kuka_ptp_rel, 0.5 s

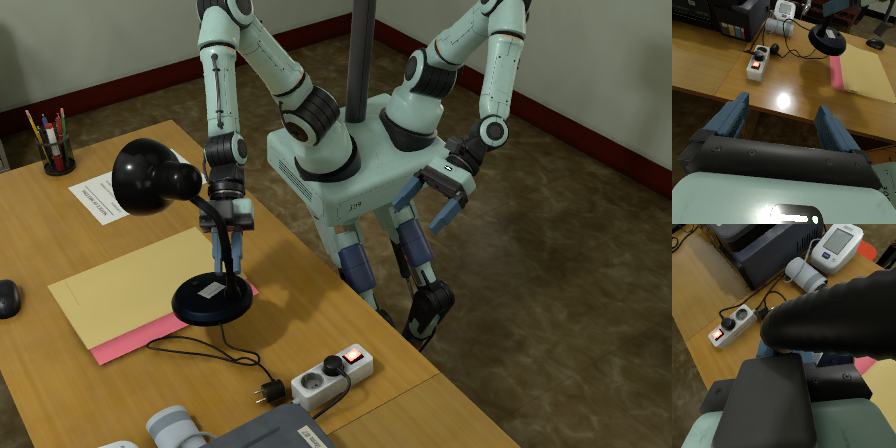R joints -21 -18 -66 126 -10 -7 -21, 257 -554 195, 67 -41 -62, -53 -85 -1, 22. L joints -24 29 4 114 80 31 45, 325 -173 189, 9 -88 -47, -99 -10 0, 93. Torso joints 276. Camera 1311 -986 1105, -68 43 -59, 55 83 -3

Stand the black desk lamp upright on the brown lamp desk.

R: PTP_REL {A1 -8.03, A2 -15.02, A3 -0.82, A4 5.00, A5 -11.20, A6 9.84, A7 -9.38}
R: GRIP(12.3)
